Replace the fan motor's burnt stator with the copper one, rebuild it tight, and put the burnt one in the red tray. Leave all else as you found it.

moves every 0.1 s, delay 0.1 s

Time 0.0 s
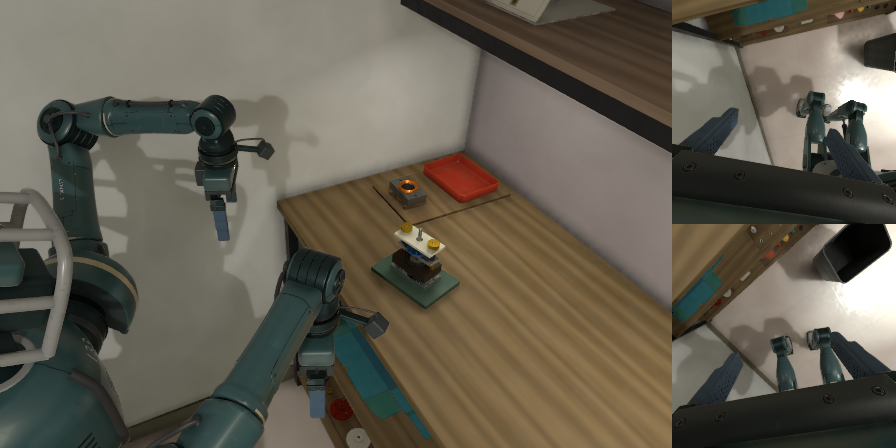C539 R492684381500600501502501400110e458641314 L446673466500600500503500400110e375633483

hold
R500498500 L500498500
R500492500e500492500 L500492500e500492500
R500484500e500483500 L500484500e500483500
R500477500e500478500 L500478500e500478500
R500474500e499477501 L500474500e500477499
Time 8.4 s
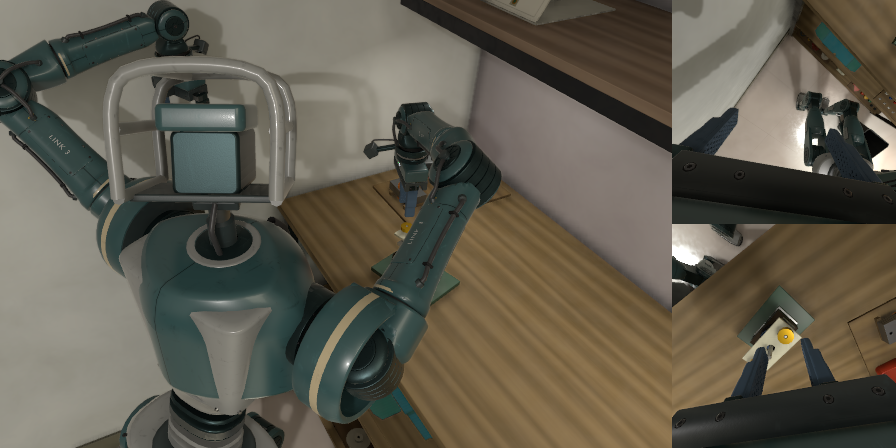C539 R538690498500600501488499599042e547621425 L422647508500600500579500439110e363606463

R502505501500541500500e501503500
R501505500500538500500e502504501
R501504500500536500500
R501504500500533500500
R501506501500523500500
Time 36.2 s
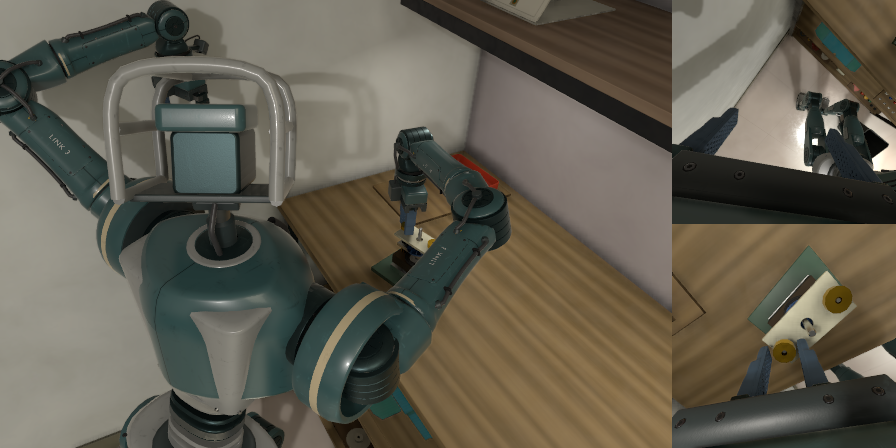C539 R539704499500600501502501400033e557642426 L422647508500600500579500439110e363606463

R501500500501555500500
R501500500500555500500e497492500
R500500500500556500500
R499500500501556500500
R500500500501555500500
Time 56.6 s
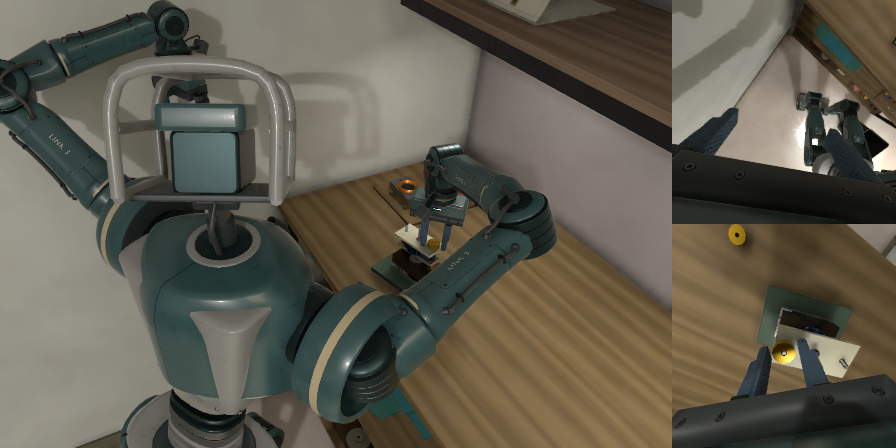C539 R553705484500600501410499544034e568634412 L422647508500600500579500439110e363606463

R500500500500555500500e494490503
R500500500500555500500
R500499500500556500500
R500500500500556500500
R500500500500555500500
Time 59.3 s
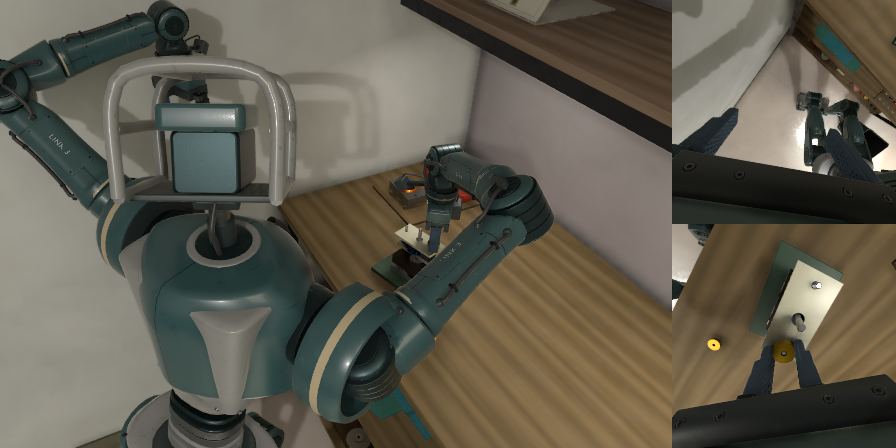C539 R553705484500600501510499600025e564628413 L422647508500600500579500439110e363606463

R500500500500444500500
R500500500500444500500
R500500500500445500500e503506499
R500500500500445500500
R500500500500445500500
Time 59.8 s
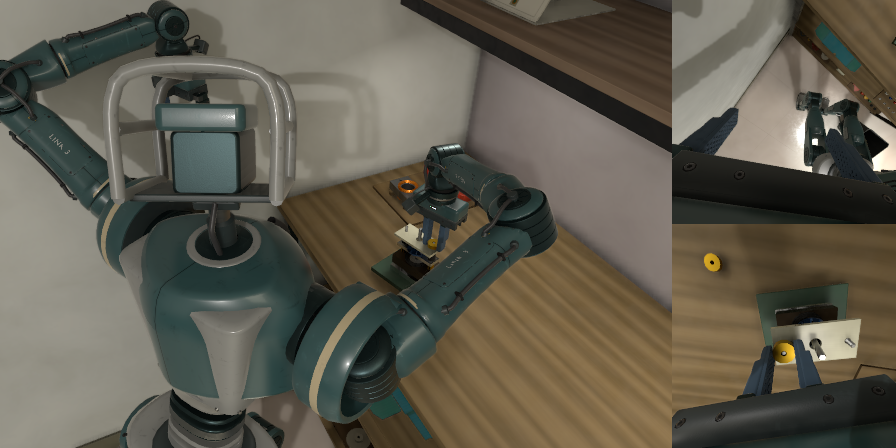C539 R553705484500600501419499559025e567633412 L422647508500600500579500439110e363606463

R500500500500445500500
R500500500500445500500
R500500500500445500500
R500500500500445500500e501503500
R500500500500445500500
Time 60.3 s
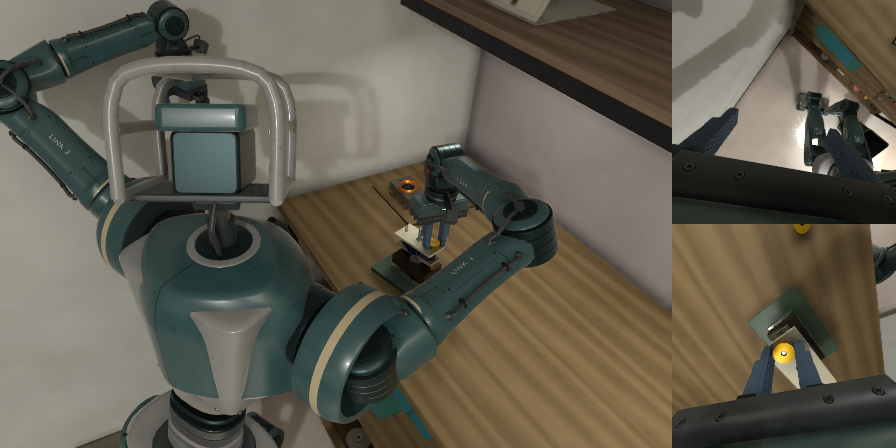C539 R553705484499600501408500461025e569637411 L422647508500600500579500439110e363606463

R500500500500444499500
R500500500500444499500
R500500500500445500500
R500500500500445500500
R500500500500445500500
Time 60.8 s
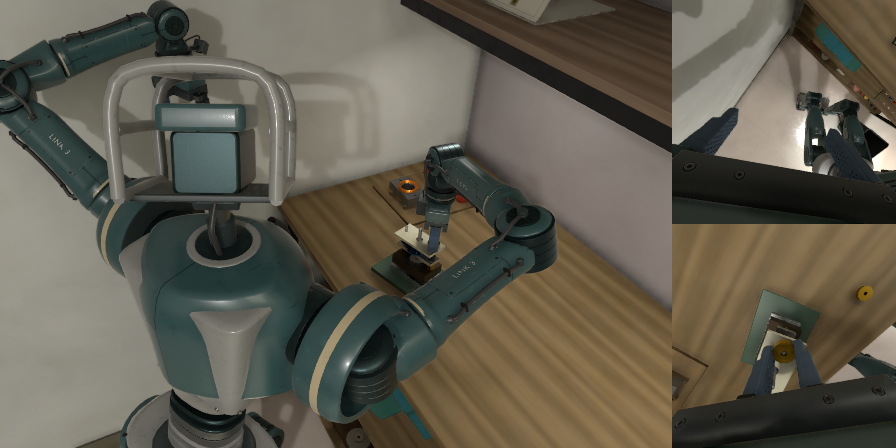C539 R553705484500600501486501401025e570640411 L422647508500600500579500439110e363606463

R500500500500445500500e500501501
R500500500500445500500
R500500500500444500500
R500500501500444500500
R500500501500445500500
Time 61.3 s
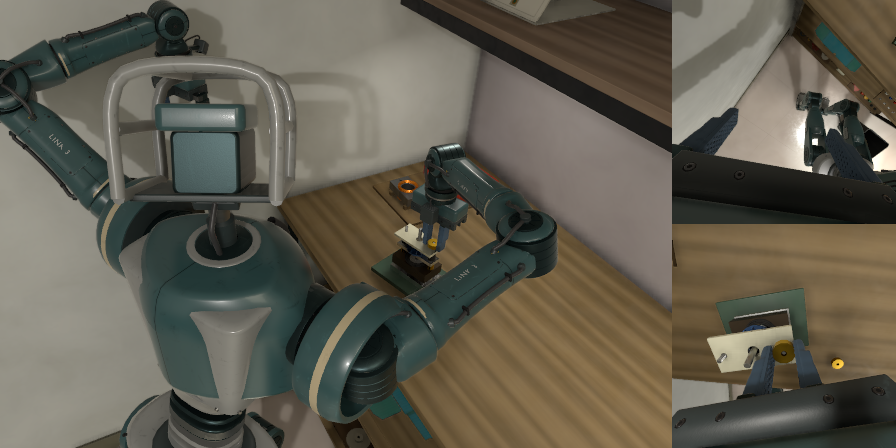C539 R553705484500600501578501438025e571642411 L422647508500600500579500439110e363606463

R500500501500449500510
R500500501500468500509
R500500500500488500500
hold
R500500500500504500500
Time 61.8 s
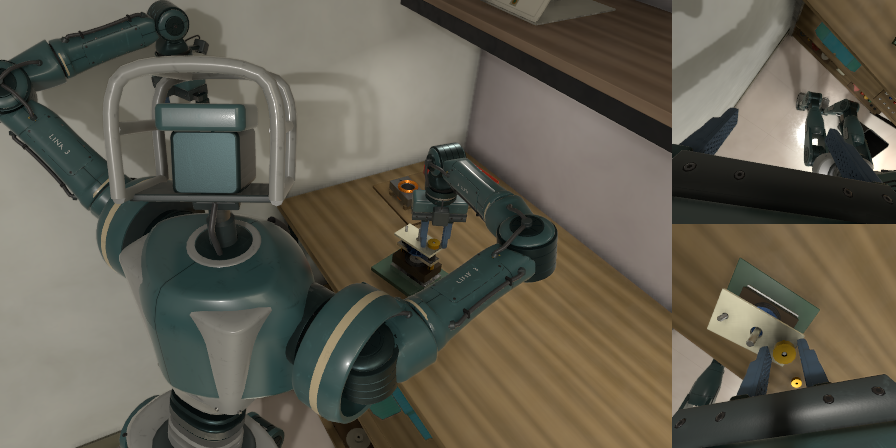C539 R553705484499600501600501493034e571644411 L422647508500600500579500439110e363606463

R500500500500523500500
R500500500500544500500e498494502
R500500500500554500500
R500500500500555500500
R500500500500555500500
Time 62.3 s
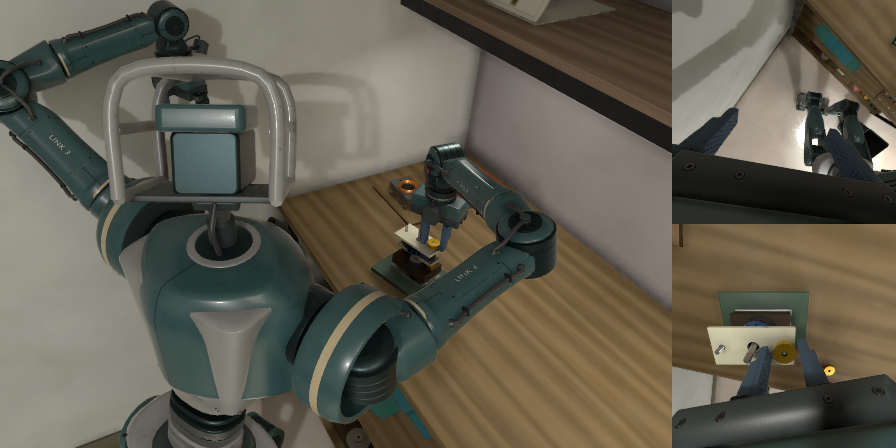C539 R553705484500600501582501442034e571643411 L422647508500600500579500439110e363606463

R500500500500555500500
R499500500500555500500
R500500500500556500500e498492500
R500500500500556500500
R500499500501555500500
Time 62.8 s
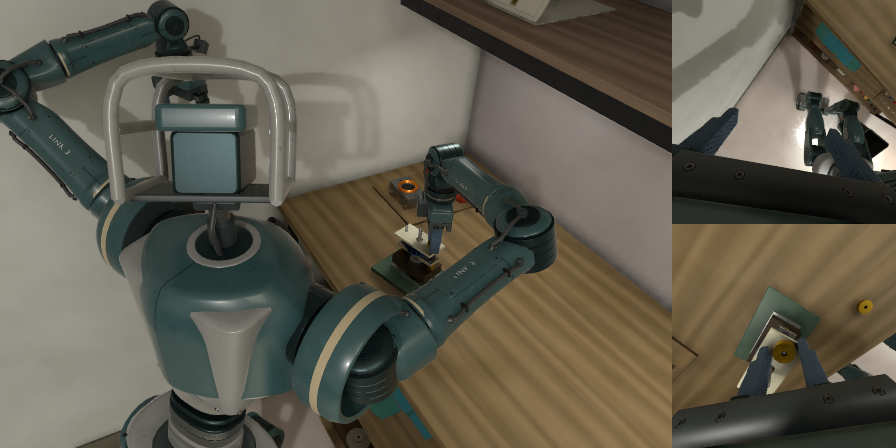C539 R553705484500600501482501402034e570640411 L422647508500600500579500439110e364606463

R500500499500555500500
R501500500500556500500
R500500500500556500500e497492501
R500500500501555500500
R500500500501555500500
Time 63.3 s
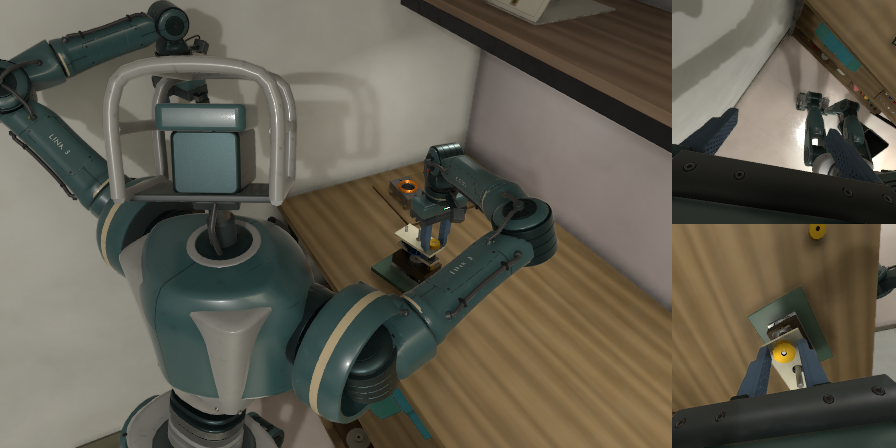C539 R553705484500600501406500466034e569637412 L422647508500600500579500439110e363606463

R500500500500555500500
R500500500500555500500
R500500500500555500500e496491501
R500500500500556500500
R500500500500556500500
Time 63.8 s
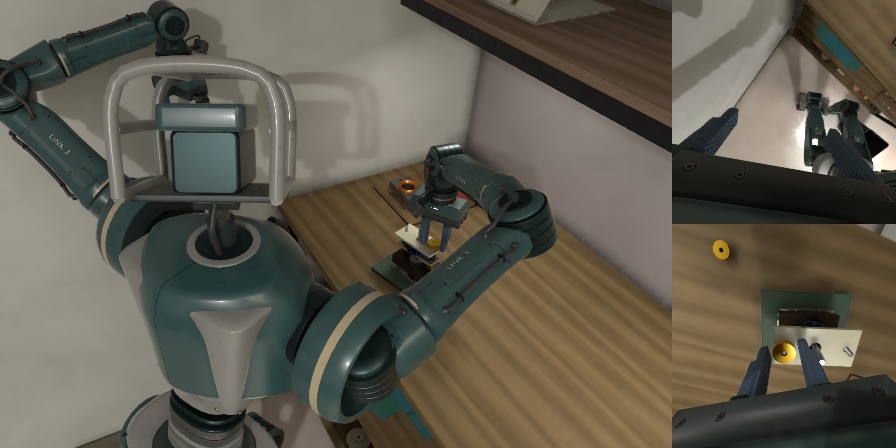C539 R553705484500600501422499563034e567633412 L422647508500600500579500439110e363606463

R500500500500555500500
R500500500500555500500
R500500500500555500500e493489502
R500500500501555500500
R500499500500556500500
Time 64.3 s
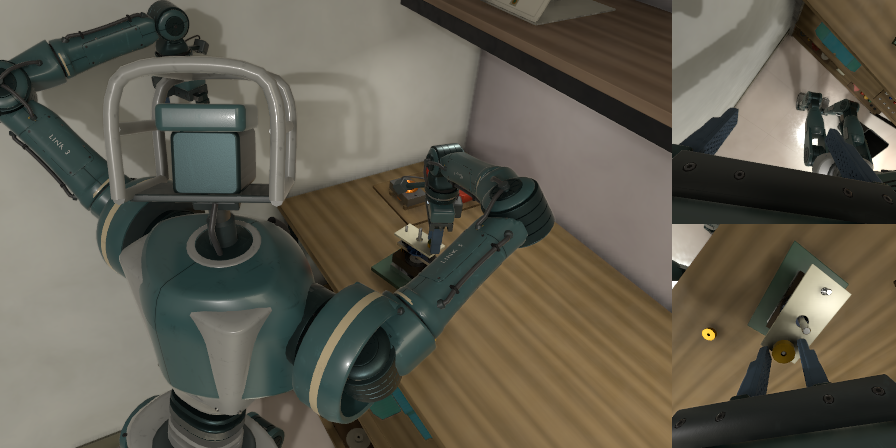C539 R553705484500600501515499599034e565629413 L422647508500600500579500439110e363606463

R500499500500556500500
R500500500500555500500
R500500500500551500500
R500500500500532500500
R500500500500512500500
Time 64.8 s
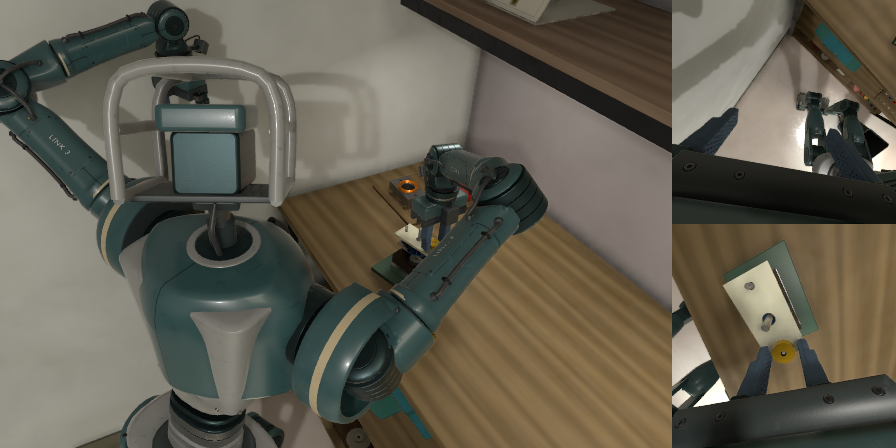C539 R553705484500600501590499543034e561624414 L422647508500600500579500439110e364606463

hold
hold
R500500500500499500486
hold
hold
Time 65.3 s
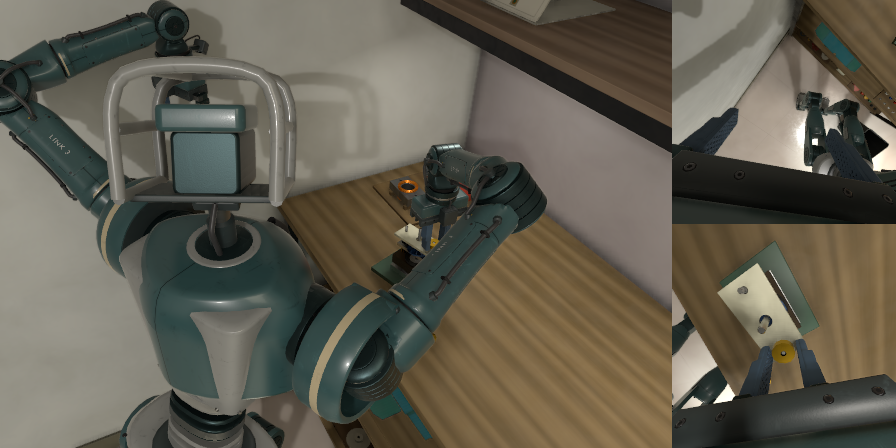C539 R553705484500600501592500540026e561623414 L422647508500600500579500439110e364606463

R500500500
R500500500500497500500
R500500500500479500493
R500500500500459500504
R500500500500450500500
R500500500500448500500
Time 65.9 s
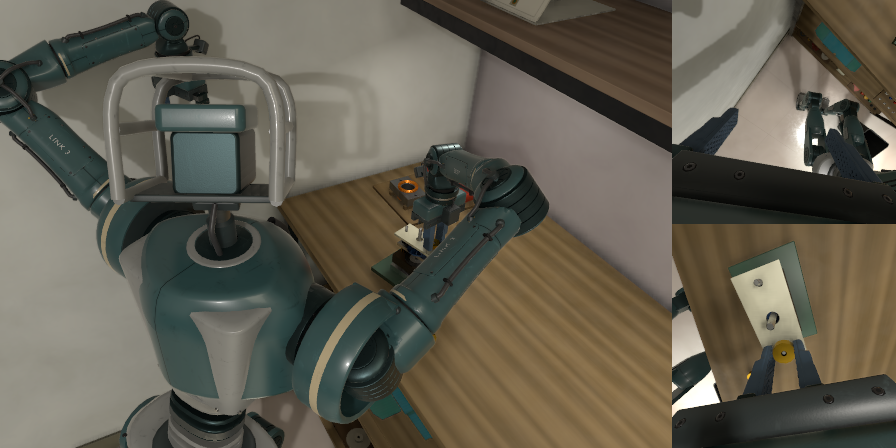C539 R553705484500600501575499566024e562625413 L422647508500600500579500439110e363606463

R500500500500448500500
R500500500500448500500e504506499
R500500500500449500500
R500500500500449500500
R500500500500448500500
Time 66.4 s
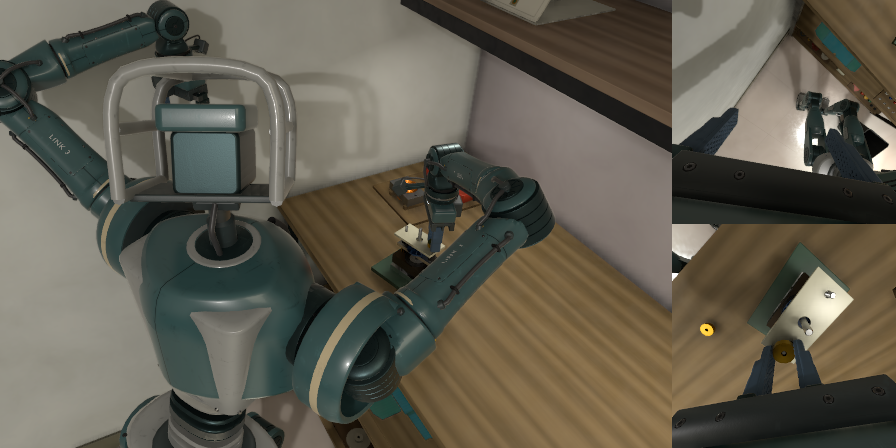C539 R553705484500600501489499599024e565629412 L422647508500600500579500439110e363606463

R500500500500448500500
R500500500500448500500
R500500500500448500500
R500500500500448500500
R500500500500448500500e502504499
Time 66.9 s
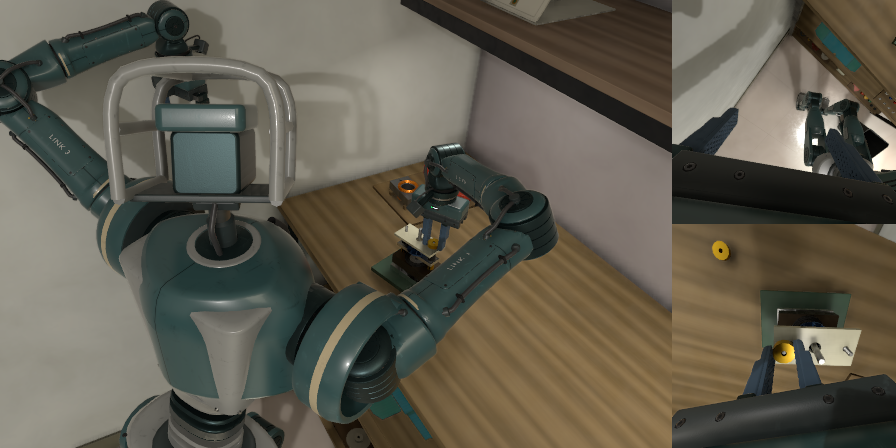C539 R553705484500600501412499547024e568634411 L422647508500600500579500439110e363606463

R500500500500448500500
R500500500500448499500
R500500500500449500500
R500500500500449500500
R500500500500448499500
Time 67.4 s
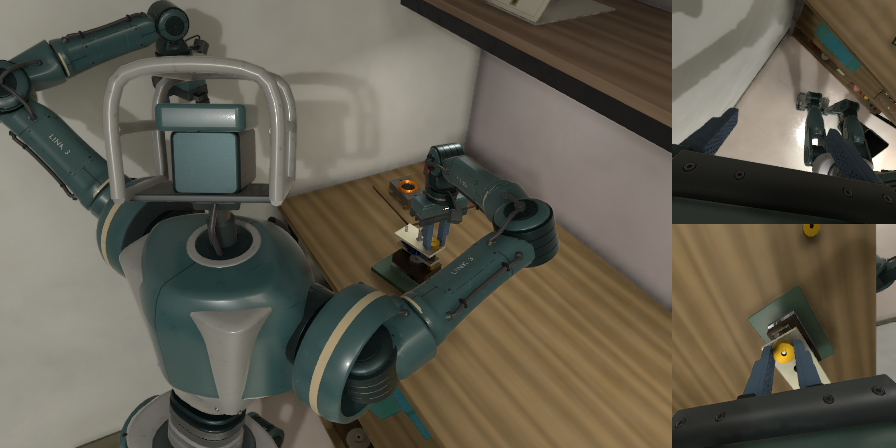C539 R553705484499600501411500454024e569637411 L422647508500600500579500439110e363606463

R500500500500448499500
R500500500500448499500e500502501
R500500500500448500500
R500500500500448500500
R500500500500448500500
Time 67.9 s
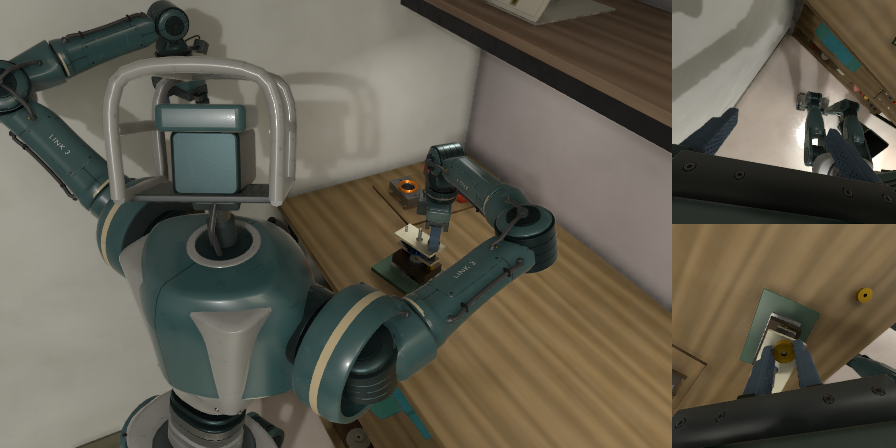C539 R553705484500600501479501402024e570640411 L422647508500600500579500439110e363606463

R500500500500448500500
R500500500500448500500
R500500500500448500500e500501500
R500500500500449500500
R500500501500449500500
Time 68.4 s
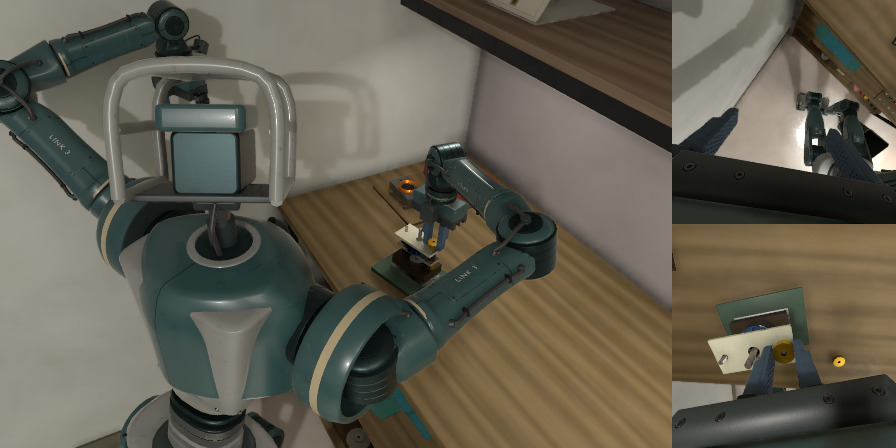C539 R553705484499600501575501434024e571643411 L422647508500600500579500439110e363606463

R500500500500452500510
R500500500501469500509
hold
R500500500500498500500
R500500500500504500500
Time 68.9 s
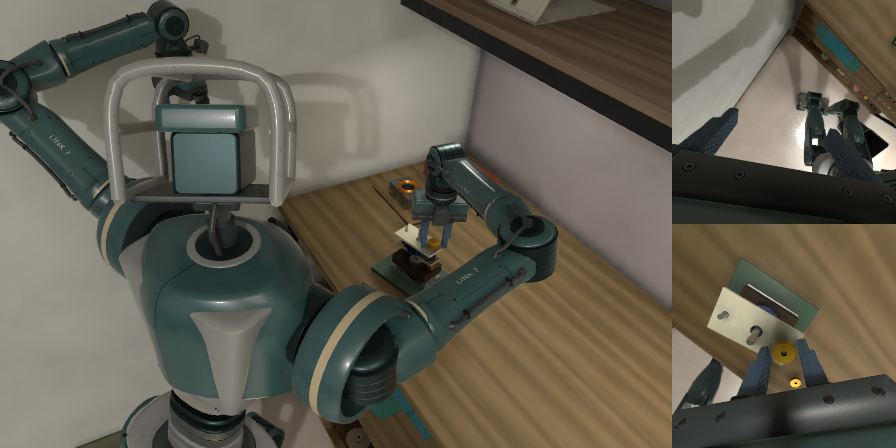C539 R553705484500600501600501494033e571644411 L422647508500600500579500439110e364606463

R500500500500523500500
R500500500500544500500
R500500500500554500500e498493502
R500500500500555500500
R500500501500555500500
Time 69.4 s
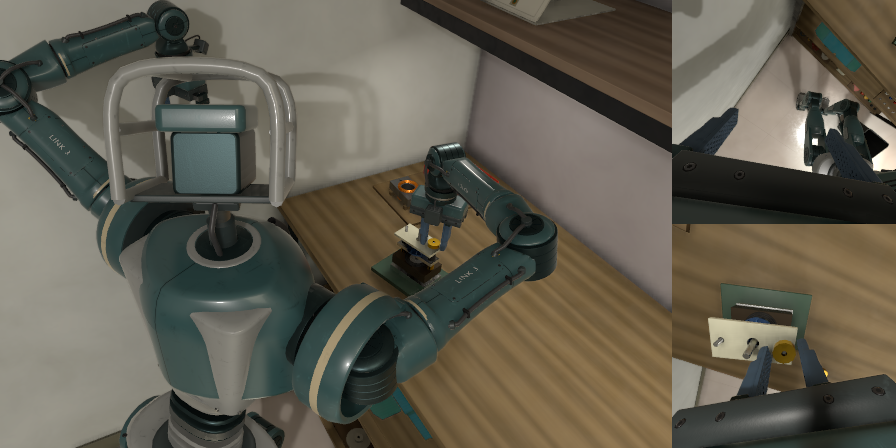C539 R553705484500600501582501443033e571643411 L422647508500600500579500439110e364606463

R500501500500555500500
R500500500500556500500
R499499500500556500500
R499500500500555500500e498492499
R500500500501555500500
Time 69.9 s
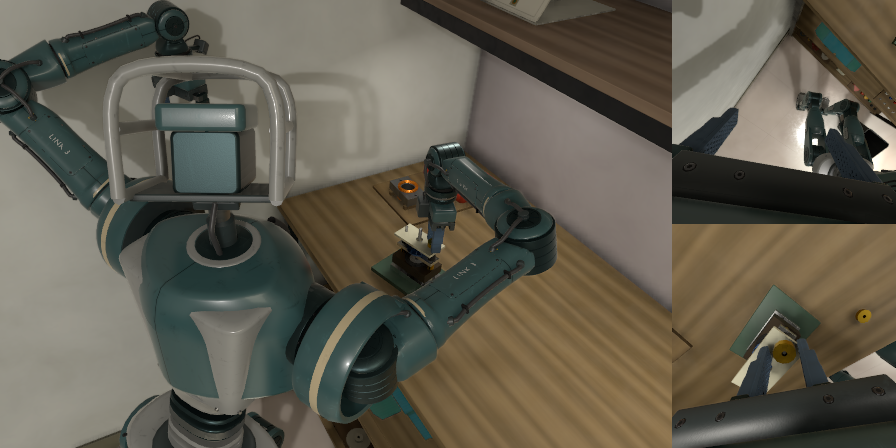C539 R553705484500600501493501400033e570641411 L422647508500600500579500439110e363606463

R500500500501555500500
R500500500500555500500
R500500500500556500500
R500500500500556500500e498493499
R500500500500555500500
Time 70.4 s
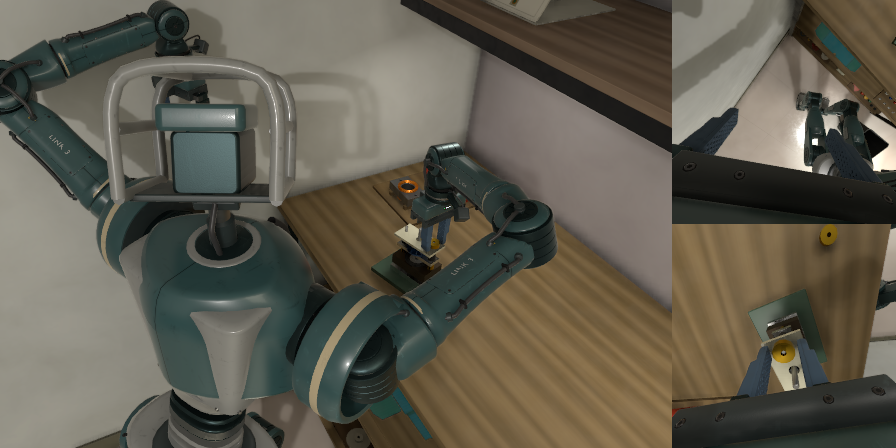C539 R552705484500600501411501455033e569638411 L422647508500600500579500439110e363606463

R501500500500555500500
R500500500501555500500e497491500
R500500500501555500500
R500499500500556500500
R500500500500556500500
